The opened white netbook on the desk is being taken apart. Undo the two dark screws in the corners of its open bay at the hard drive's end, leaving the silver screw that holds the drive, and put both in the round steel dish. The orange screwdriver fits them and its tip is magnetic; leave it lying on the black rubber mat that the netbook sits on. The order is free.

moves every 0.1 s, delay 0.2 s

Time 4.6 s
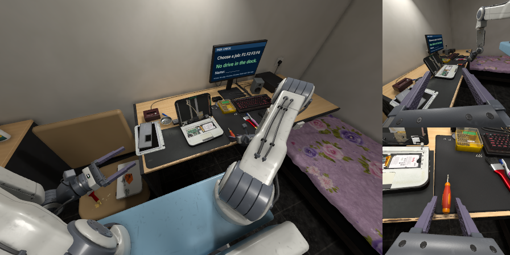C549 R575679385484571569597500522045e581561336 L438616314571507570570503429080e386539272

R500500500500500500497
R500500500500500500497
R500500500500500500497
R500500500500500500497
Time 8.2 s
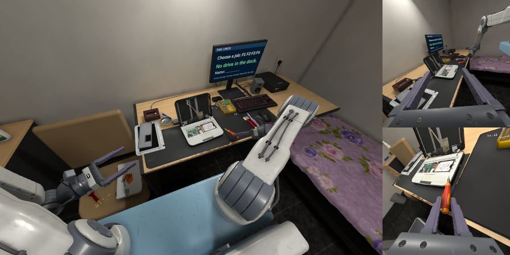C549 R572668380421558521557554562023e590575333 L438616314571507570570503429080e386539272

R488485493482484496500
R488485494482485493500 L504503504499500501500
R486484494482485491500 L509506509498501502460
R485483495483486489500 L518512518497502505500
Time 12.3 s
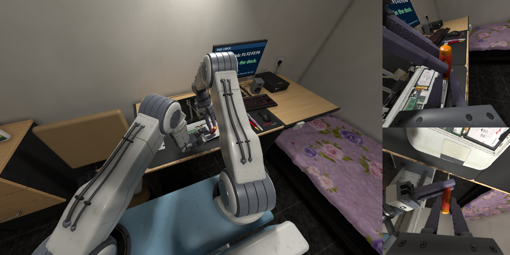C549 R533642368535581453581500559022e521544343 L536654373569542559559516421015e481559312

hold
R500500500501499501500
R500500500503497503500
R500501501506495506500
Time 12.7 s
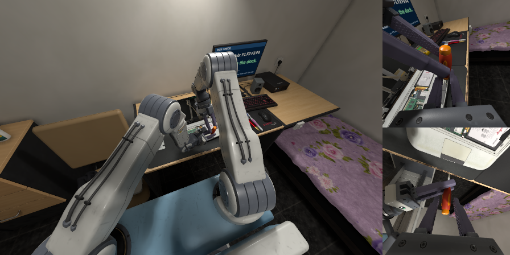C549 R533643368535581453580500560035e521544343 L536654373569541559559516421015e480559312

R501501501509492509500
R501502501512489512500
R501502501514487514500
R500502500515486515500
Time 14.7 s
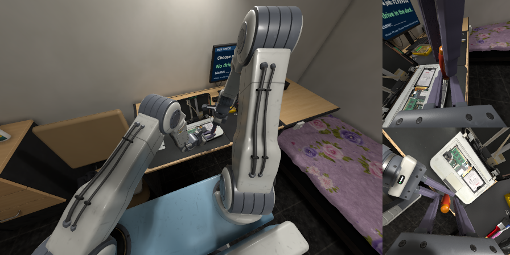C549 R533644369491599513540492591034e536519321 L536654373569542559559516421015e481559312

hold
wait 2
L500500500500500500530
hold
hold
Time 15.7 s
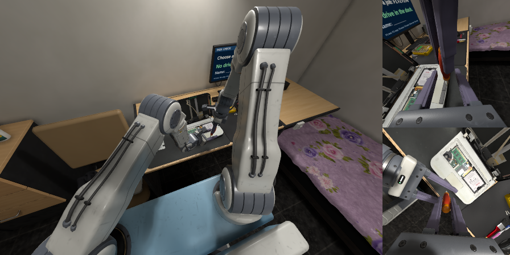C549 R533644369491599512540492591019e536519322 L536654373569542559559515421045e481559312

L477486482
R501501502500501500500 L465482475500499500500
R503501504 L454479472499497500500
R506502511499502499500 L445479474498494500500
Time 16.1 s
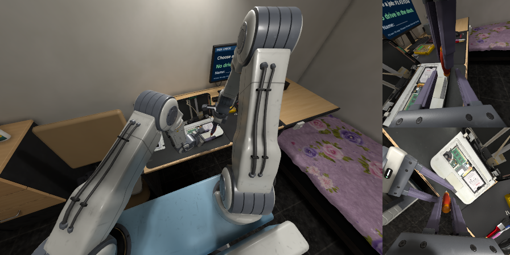C549 R533644369491599512540492591019e536519322 L531652369569542559559515421045e479556311

R510503518498503498500 L440480478497492499500
R513504527497504498500 L436483483497489499500
R517505533496505498500 L432484486496488499500
R519506537496505497500 L429485487496486500500
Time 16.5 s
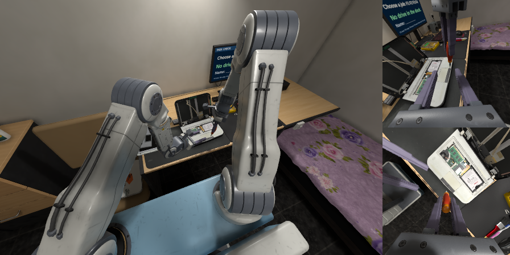C549 R535645374492599511542493590019e537522325 L512645361564543564565513425045e468545310

R520506539495506497500 L427485487495486500500
R521507539495506497500 L428485487495486500500
R521507539496506497500 L430485488495486500500
R520507538496505497500 L430486488496486499500
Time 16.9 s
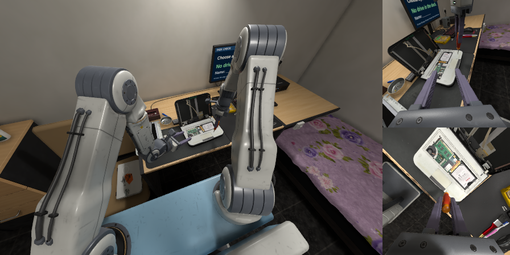C549 R540647384495600507547497588019e539527330 L492640357556546569574510434045e458539309

R519507536496505497500 L429486488496486499500
R516508531497505497500 L429486488496486499500
R513509524497504498500 L430486488495487500500
R509509516 L431485487495487500500
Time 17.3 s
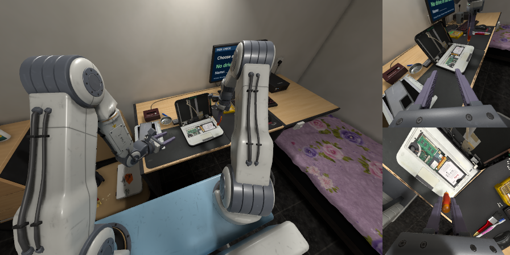C549 R547649396498600502552500586019e541536338 L470636354545549575583507445045e443532304

R505508509499501499500 L429485487495486500500
L428485486495486500500
R500503502 L426485486495485500500
R500501501 L427486487495486500500
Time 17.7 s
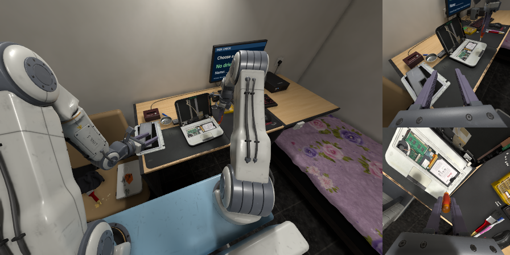C549 R549652400500600499554501584019e542543343 L448631350534552578590504458045e430526295

L429486487495486500500
L429486487496486500500
L428485486496486500500
L431486486496486500500
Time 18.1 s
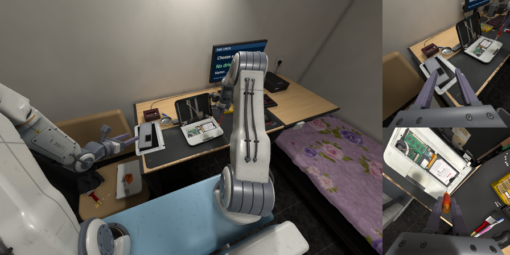C549 R550652401500600500554500584019e542544343 L426627346523557579596502471045e421520284

L437487488496487500500
L448490490496489500500
L461492493497492500500
L474495495498495500500
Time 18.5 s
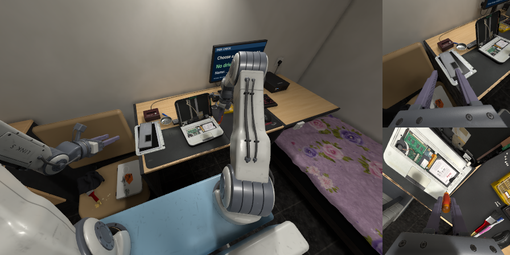C549 R550652401500600500554500584019e542544343 L405623342512560579599500485045e416516274

L486497497
hold
hold
hold
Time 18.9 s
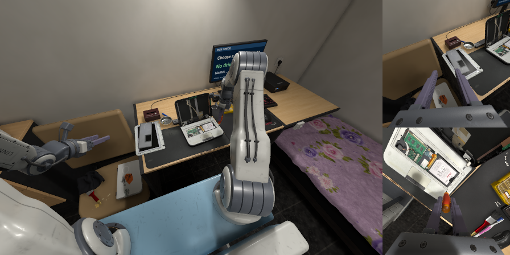C549 R550652401500600500554500584019e542544343 L397621340507561579600500491045e415515270

hold
R500503501
R500505501
R500508502
R500508502
R500506502
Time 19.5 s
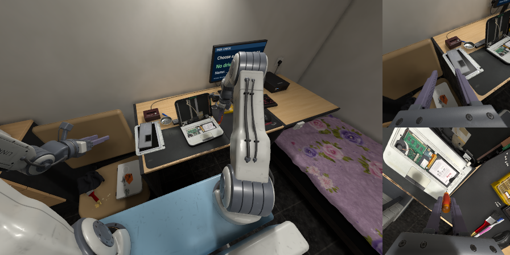C549 R550653401500600500554500584019e542544344 L396621340507561579600500491045e415515270

R500505501
R500506500
R500507499
R500506498
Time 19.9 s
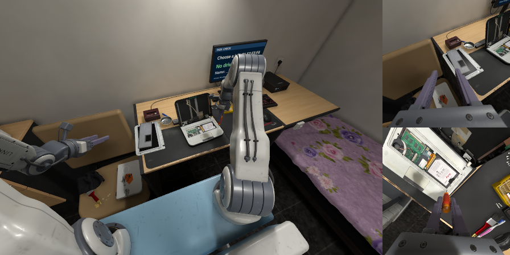C549 R550655402500600500554500584019e543546345 L396621340507561579600500491045e415515270

hold
hold
hold
R500501500
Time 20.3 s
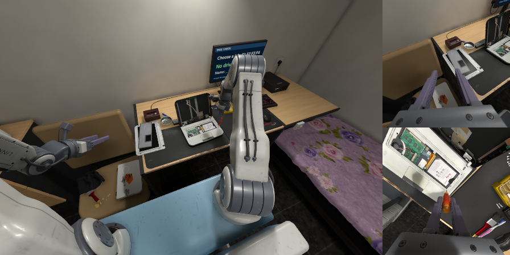C549 R550656402500600500554500584019e543546345 L396621340507561579600500491045e415515270

R500497500
R501498501
R501499500
R500503500
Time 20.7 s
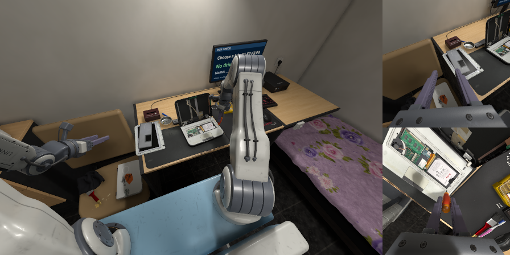C549 R550655402500600500554500584019e543546345 L396621340507561579600500491045e415515270

R500506498
hold
hold
hold
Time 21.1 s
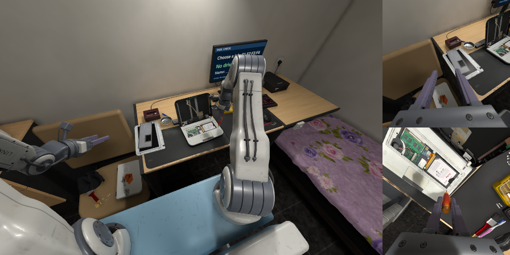C549 R550656402500600500554500584019e543546345 L396621340507561579600500491045e415515270

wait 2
R500505499500492500500
R500505499500484500500
R500505499500476500500
R499505499500473500500
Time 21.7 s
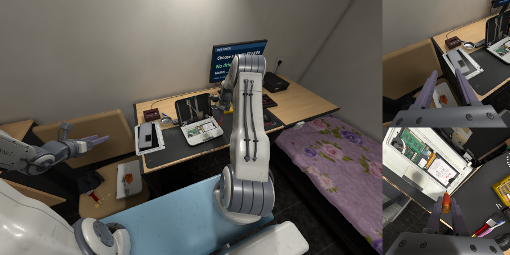C549 R550656402500600500549500587019e543546345 L396621340507561579600500491045e415515270

R499505499499472500500
R499505499499470500500
R500505499499458500500
R500505499500443501500
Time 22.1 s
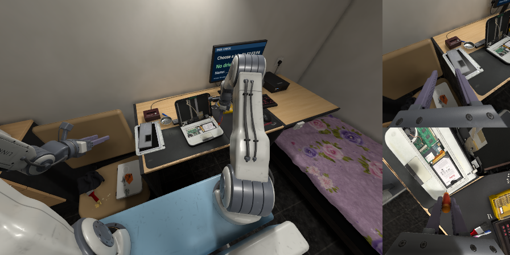C549 R550656402500600500526500596019e543546345 L396621340507561579600500491045e415515270

R500505499500431501500
R499505499499426500500
R499505499499424500500
R499505499499424500500
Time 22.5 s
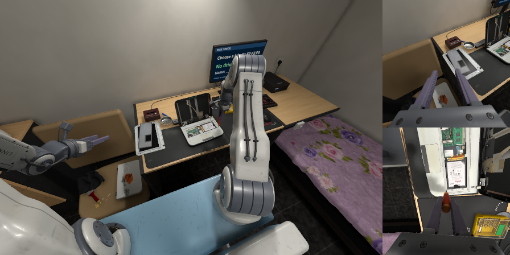C549 R550656402500600501469499595019e543546345 L396621340507561579600500491045e415515270

R499505498499423500500
R499505498499423500500
R499505498499423500500
R499505498499423500500
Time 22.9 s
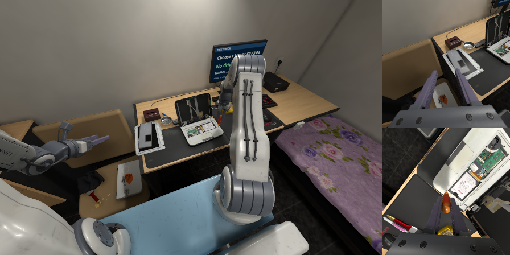C549 R550656402500600501410500544019e543546345 L396621340507561579600500491045e415515270

R499505498499423500500
R499505498499423500500
R500505498499423500500
R500505498499423500500
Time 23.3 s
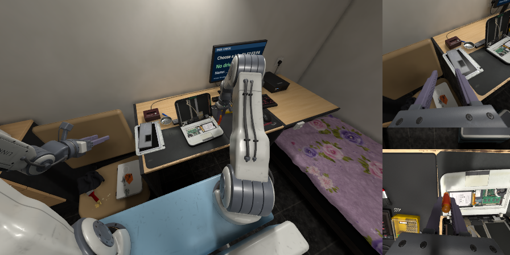C549 R549656402500600501407501464019e542546345 L396621340507561579600500491045e415515270

R500505498499423500500
R500505498499424500500
R500505498499424500500
R500505498499423500500
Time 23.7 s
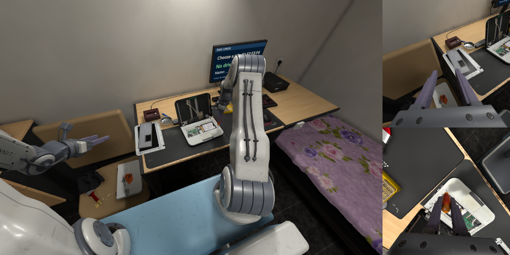C549 R549656402500600501462501408019e543546345 L396621340507561579600500491045e415515270

R500505498499423500500
R500505498500423500500
R501505498500423500500
R501505498500427500500
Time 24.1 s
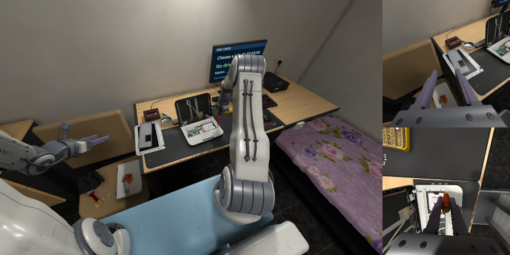C549 R549656402500600500541500409019e543546345 L396621340507561579600500491045e415515270

R501505498500446500500
R500505498500468500500
hold
R500505499
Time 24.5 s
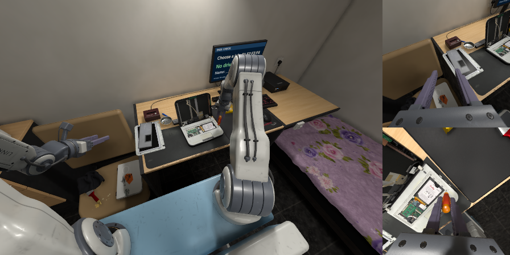C549 R549656402500600500590501457019e543546345 L396621340507561579600500491045e415515270

hold
hold
hold
hold
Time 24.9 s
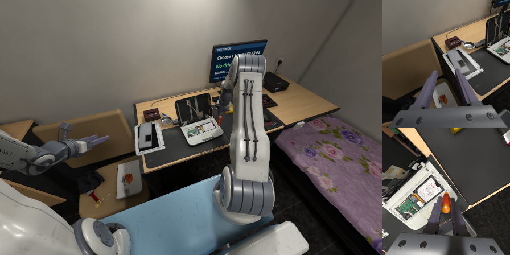C549 R549656402500600500593501464019e543546345 L396621340507561579600500491045e415515270

R500499500
R500495501500503500500
R500494501500522500500
R500494501500544499500
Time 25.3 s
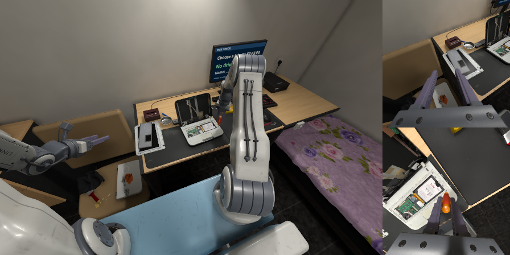C549 R549655402500600500593501464019e543546345 L396621340507561579600500491045e415515270

R500497501500563500500
R499499501500571500500
R500500501500575500500
R500501501500576500500
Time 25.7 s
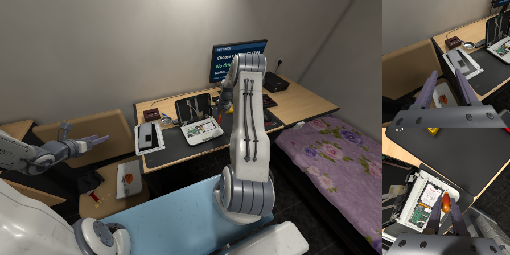C549 R549654402500600500569500427019e542545344 L396621340507561579600500491045e415515270

R500501501499576500500
R500501500500576500500
R500501500500576500500
R501501500500576500500
